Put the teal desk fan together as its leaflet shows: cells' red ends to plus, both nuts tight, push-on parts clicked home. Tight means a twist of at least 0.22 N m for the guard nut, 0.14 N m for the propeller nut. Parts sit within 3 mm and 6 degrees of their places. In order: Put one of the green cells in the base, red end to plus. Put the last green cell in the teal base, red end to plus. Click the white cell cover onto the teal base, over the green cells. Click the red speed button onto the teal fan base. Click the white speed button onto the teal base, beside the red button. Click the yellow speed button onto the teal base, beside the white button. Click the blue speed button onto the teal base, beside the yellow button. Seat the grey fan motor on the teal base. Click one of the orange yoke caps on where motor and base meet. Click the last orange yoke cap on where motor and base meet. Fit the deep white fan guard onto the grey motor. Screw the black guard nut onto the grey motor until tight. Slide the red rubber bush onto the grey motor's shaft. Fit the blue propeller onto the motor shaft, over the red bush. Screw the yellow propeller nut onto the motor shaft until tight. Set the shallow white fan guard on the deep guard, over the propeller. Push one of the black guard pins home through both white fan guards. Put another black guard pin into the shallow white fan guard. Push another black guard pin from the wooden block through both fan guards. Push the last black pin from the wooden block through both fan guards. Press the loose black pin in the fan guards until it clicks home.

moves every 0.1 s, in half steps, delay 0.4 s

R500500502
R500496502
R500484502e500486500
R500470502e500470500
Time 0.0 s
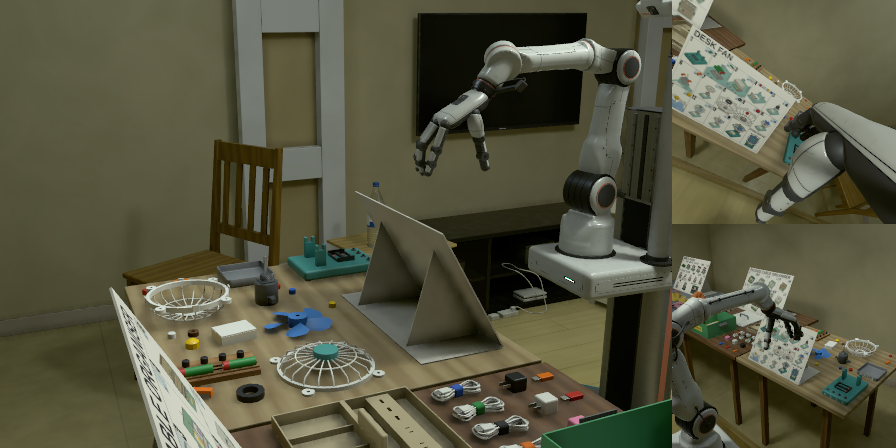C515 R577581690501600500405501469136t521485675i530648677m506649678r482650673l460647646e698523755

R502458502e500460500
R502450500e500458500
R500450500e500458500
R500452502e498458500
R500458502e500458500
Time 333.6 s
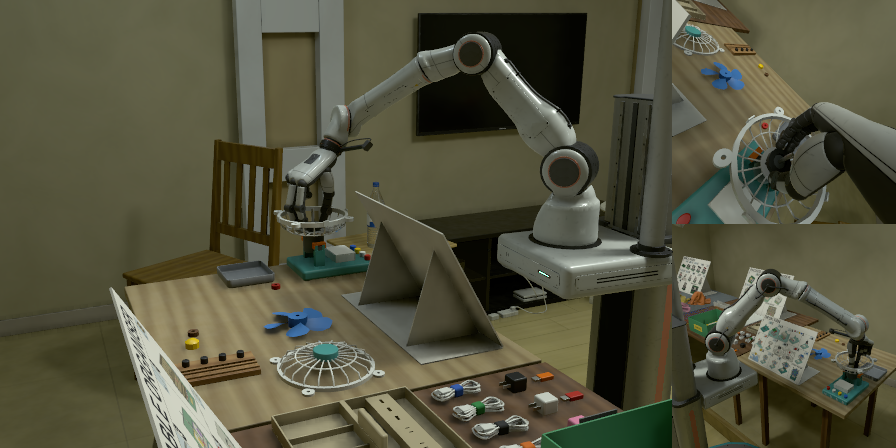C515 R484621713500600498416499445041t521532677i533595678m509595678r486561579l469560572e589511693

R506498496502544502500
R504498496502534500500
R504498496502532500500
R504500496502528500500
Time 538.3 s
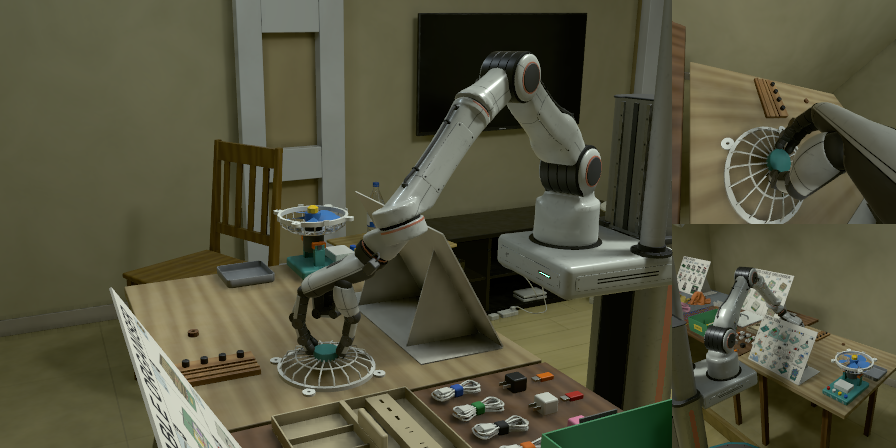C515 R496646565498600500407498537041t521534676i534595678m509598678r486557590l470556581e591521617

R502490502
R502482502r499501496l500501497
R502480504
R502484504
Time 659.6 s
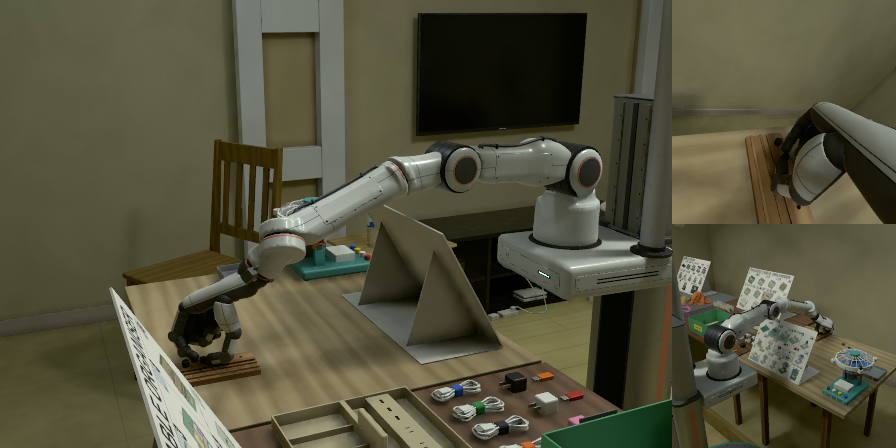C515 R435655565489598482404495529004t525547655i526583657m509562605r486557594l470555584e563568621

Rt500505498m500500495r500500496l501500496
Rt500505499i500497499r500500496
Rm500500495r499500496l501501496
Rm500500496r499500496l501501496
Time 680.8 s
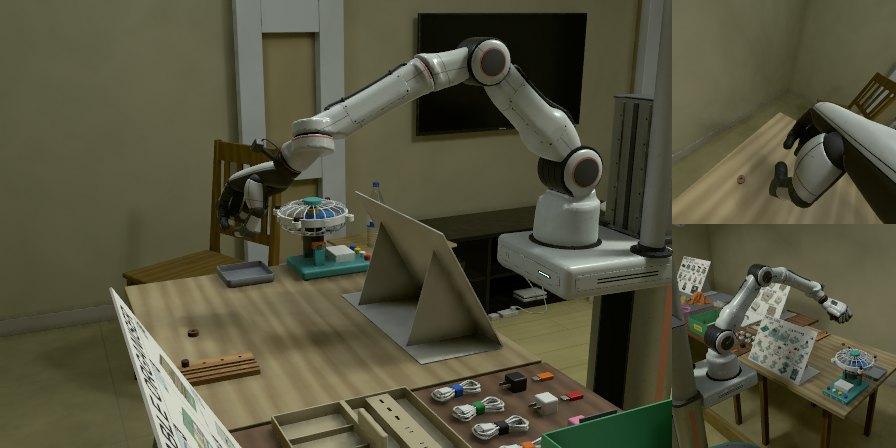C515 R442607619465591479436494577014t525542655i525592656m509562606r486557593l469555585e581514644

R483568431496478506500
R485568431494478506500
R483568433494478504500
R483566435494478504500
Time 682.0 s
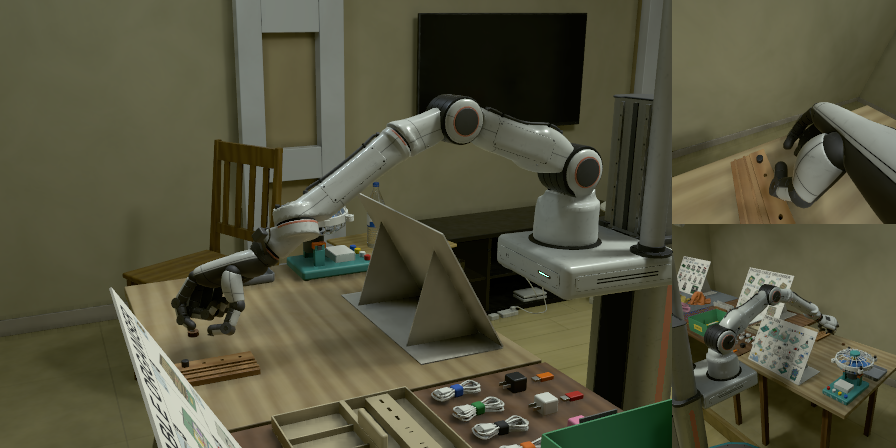C515 R433644573477587456407495538014t525542655i525592656m509562606r486557593l469555585e565545631

hold
hold
hold
hold
R502498504
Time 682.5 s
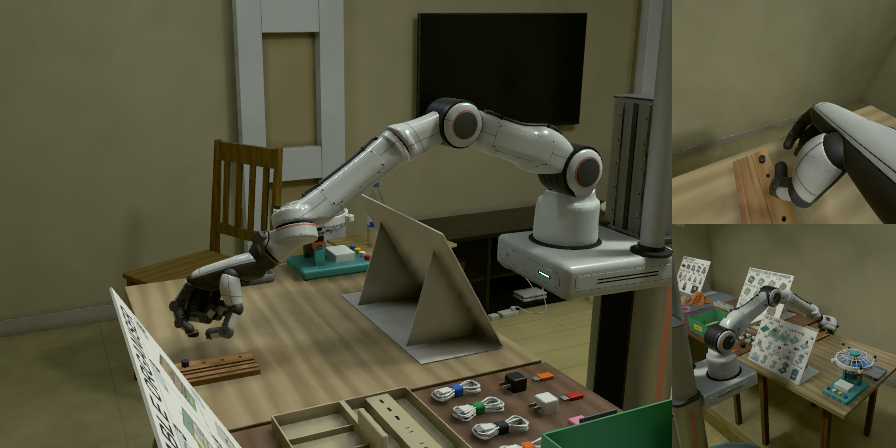C515 R433645573477587456408494538014t525542655i525592656m509562606r486557593l469555585e564545630

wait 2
R502496502
hold
R500498502
R496502494
R493508483
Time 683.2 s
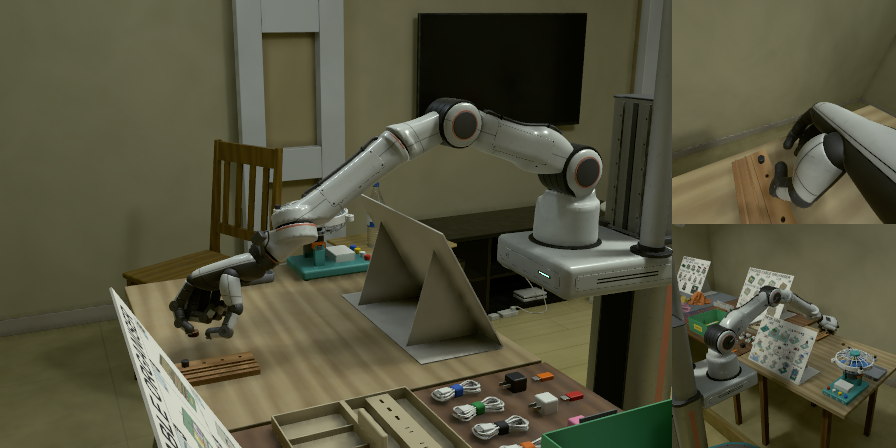C515 R432645573477587456408494538014t525542655i525592656m509562606r486557593l469555585e564545631

R485514465
R477522454
R477528456
R482530467498500500500
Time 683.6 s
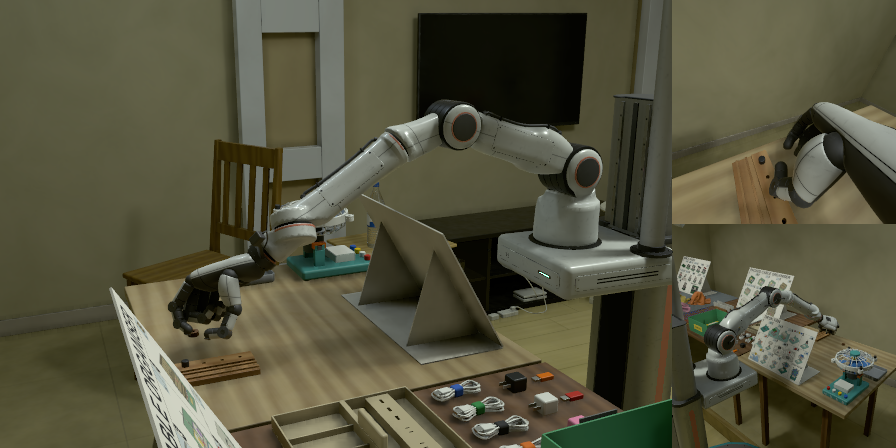C515 R431646571477587456408494538014t525542655i525592656m509562606r486557593l469555585e564548630

R489526483
R496520496
R500514502500500502500
R502510502
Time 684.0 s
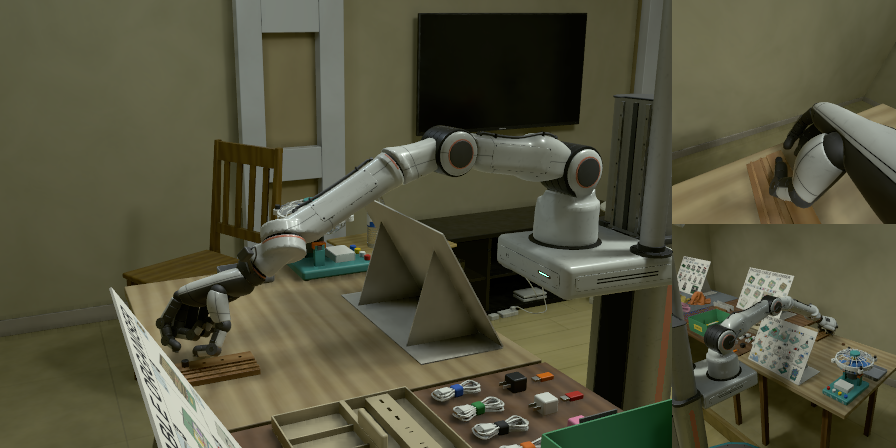C515 R427651563478587456407495537014t525542655i525592656m509562606r486557593l469555585e562560626

hold
Rt499500500
hold
hold
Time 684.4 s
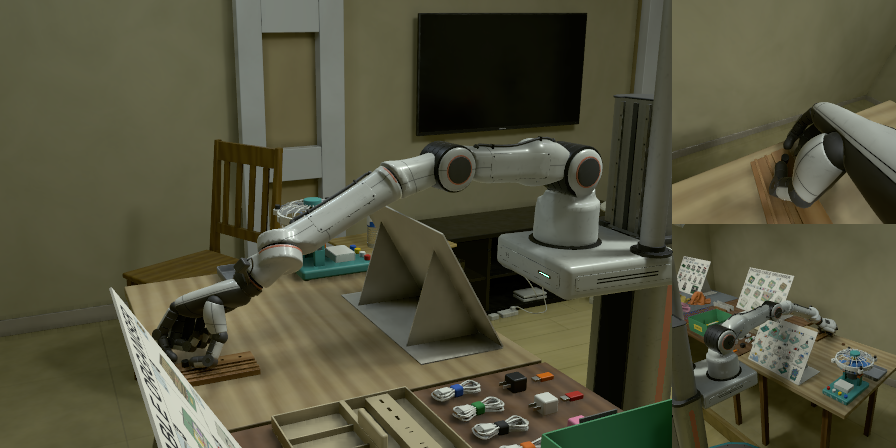C515 R426655561478587455407495537013t525542655i525592656m509562606r486557593l469555585e561568625

R502504502t498499501
R502500502
R502498502
R502496504t498499501
R502496504
hold
Rt500502500i500497500
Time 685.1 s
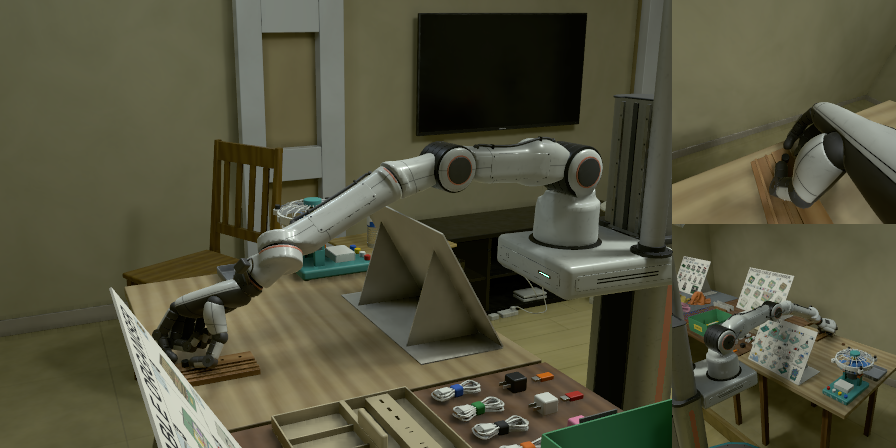C515 R426655561478587455407495537013t525542654i525592656m509562606r486557593l469555585e561568625

Rt500505500i500495500
Ri500495500
Ri500495500
Rt500502500i500495500
Rt500502500i500495500
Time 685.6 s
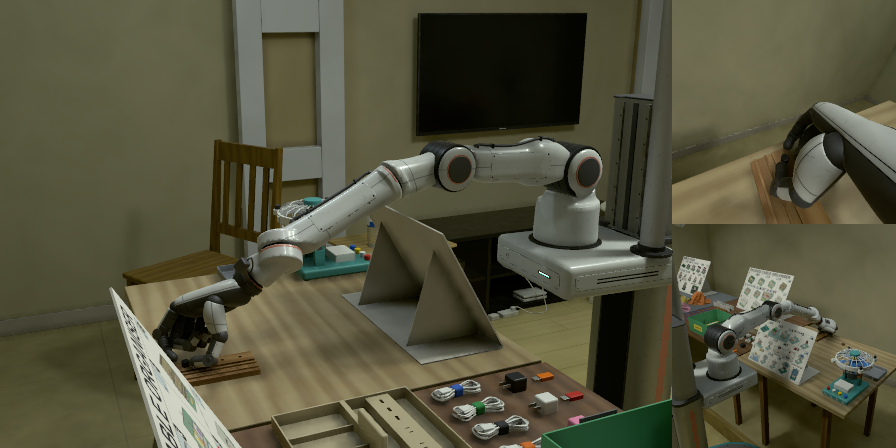C515 R426655561478587455407495537012t524543655i525590657m509562606r486557593l469555585e561568625

Rt501503500i501495500
Rt500503500i501494500
Rt500499500i501494500
Rt500500499i500499499
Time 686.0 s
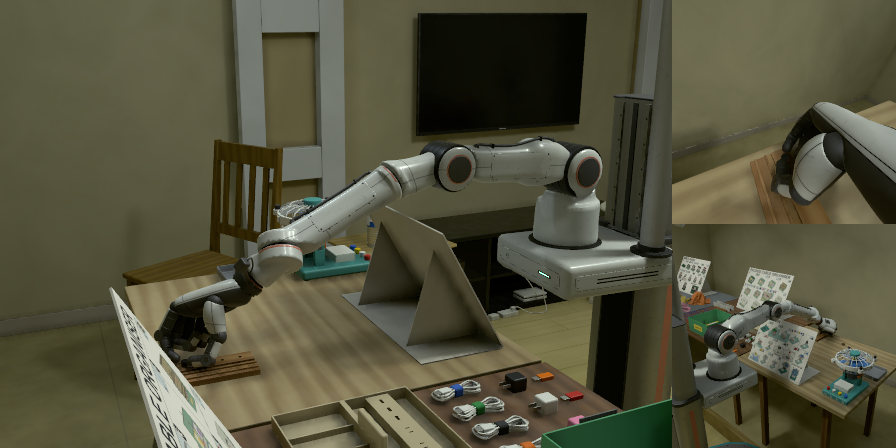C515 R426655561477587456407495537004t524548655i525584657m509562606r486557593l469555585e561568625

Rt500503498i500498497m500500497r500501497l501501497
Rt501505498m500499495r500500496l501501496
Rt501505499i501496499r500500496
Rm500500495r500500496l501501496
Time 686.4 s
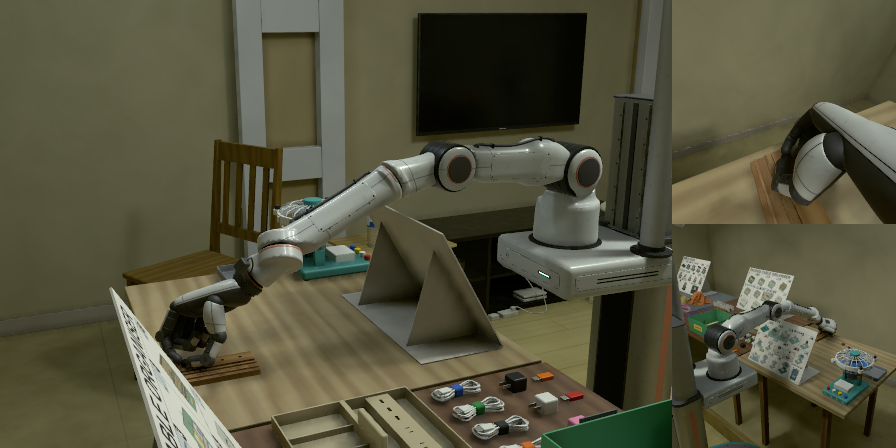C515 R426655561477587456407495537002t524547655i526580658m509562606r486557593l469555585e561568625

Rm500500495r500500496
Rr500501496l500501497
Ri500497498m500500496r500501496l500501497
R502496502t500505498i500496498m500501496l500501497
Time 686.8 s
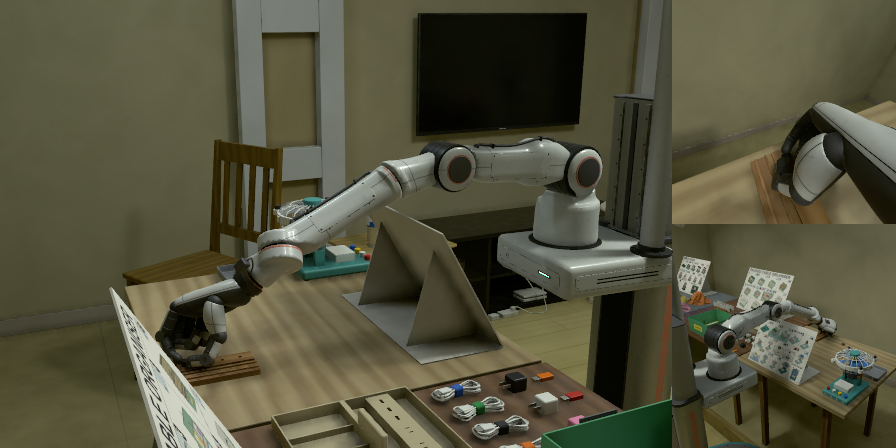C515 R426655561477587456407495537000t525549655i526580657m509561600r486557589l470556580e561568625

R502488502t501509496i501493496r499501498l500501497
R504478502t501511495i501490495m500501497r499502498
R508466507500502500500m500501497r499502498l500501498
R513458515500506500500t502512495i502490495m500501497r500502497l500501498
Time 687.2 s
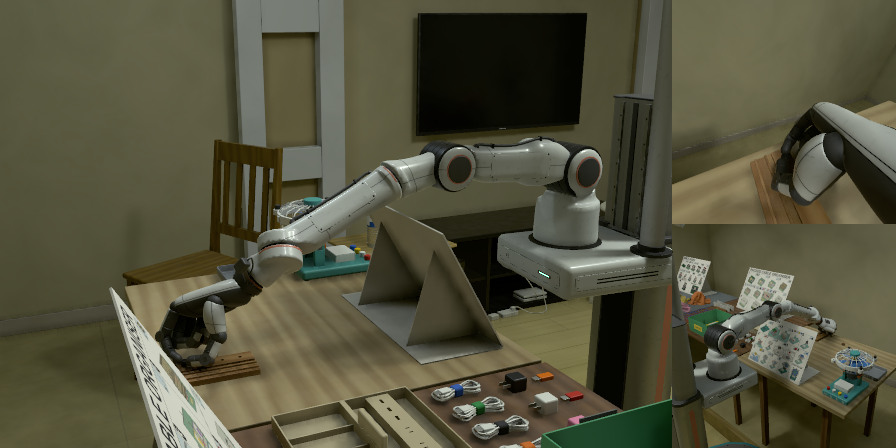C515 R426655561477587456407495537001t524549655i526580657m509562594r486558584l470558576e561568625

R520440528500514500500
R529426540500520500500
R535418547500522500500
R536416551502524500500
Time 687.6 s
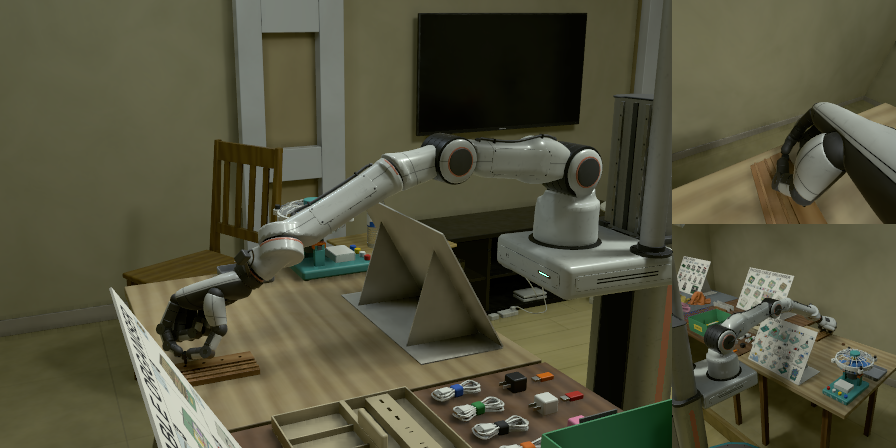C515 R427648563476586456408495539001t524550655i526580657m509563590r486560581l469559573e562560625

R536414551502526498500
R537414549502526498500
R535416549502526498500
R534416551502526498500
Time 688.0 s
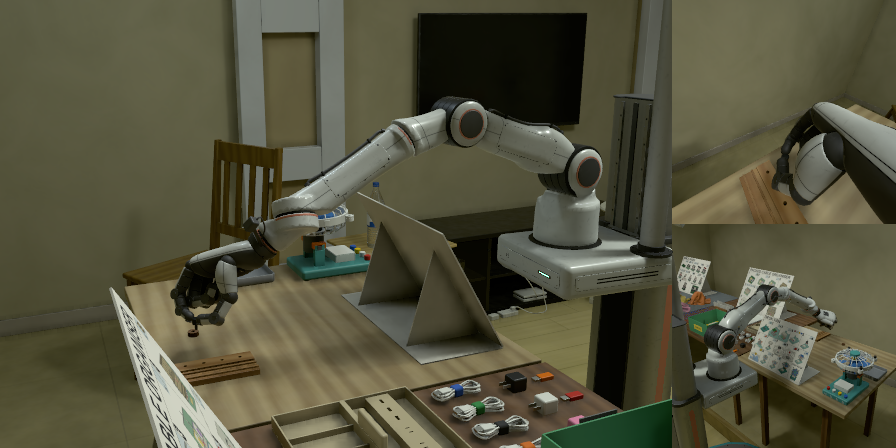C515 R433632572468586460416494554001t524550655i526580657m509564590r486560580l469560573e568540628

R534416551500526498500
R535416549500524496500
R535414549502524496500
R535416549502526498500
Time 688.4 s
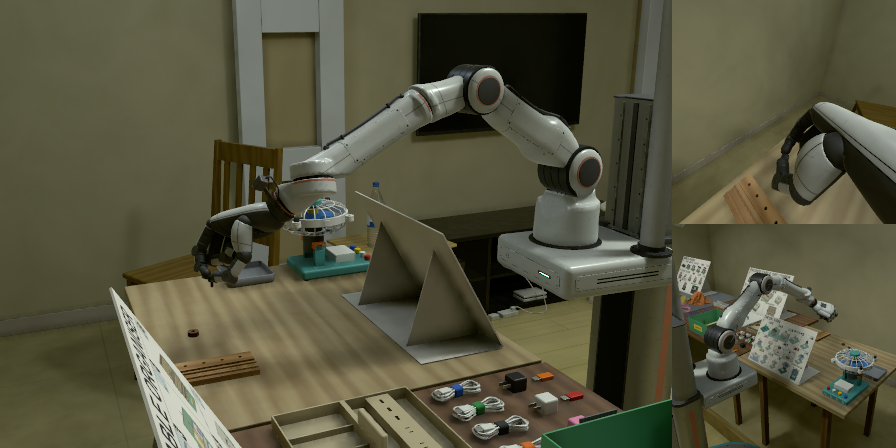C515 R439616581462586466426494567001t524550655i526580657m509564590r486560580l469560573e575528630

R536420551502528498500
R538424555502532498500
R542432561502538498500
R547444568500544498500
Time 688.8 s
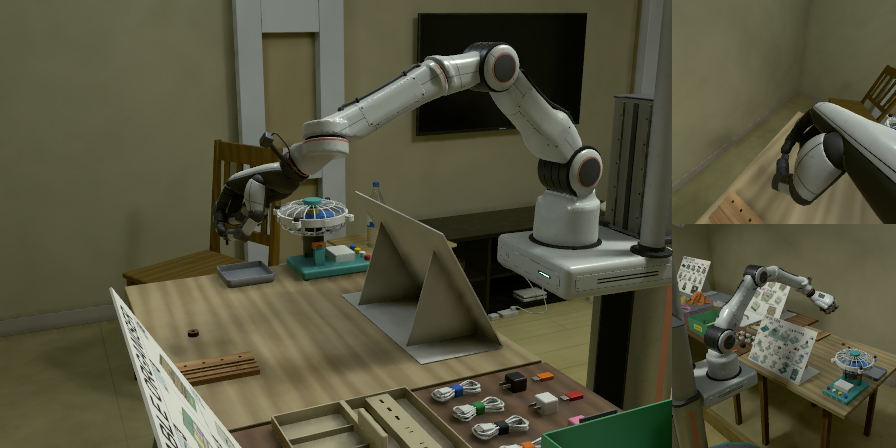C515 R445597592456586474440494580001t524550655i526580657m509564590r486560580l469560573e583517633

R551464574500552498500
R552478578502558498500
R552492580502560498500
R552500582502558496500
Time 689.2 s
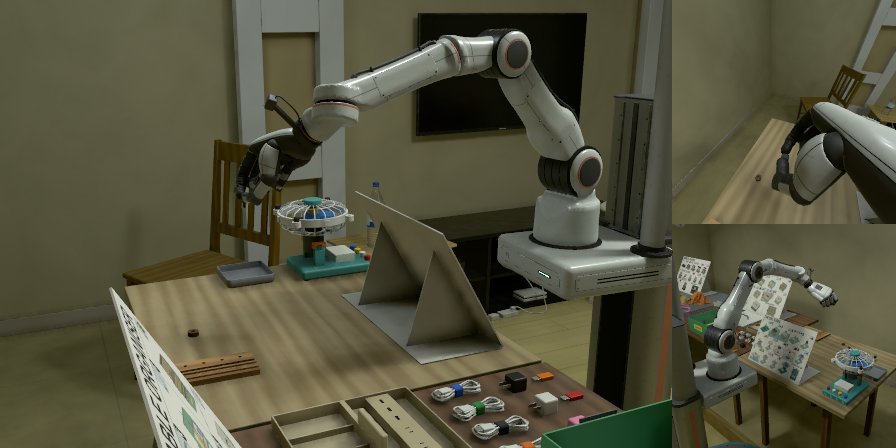C515 R454582605451586486462494592001t524550655i526580657m509564590r486560580l469560573e590510636

R554502586502550496500
R554502586502540496500
R556502588502530498500
R556502588502522498500
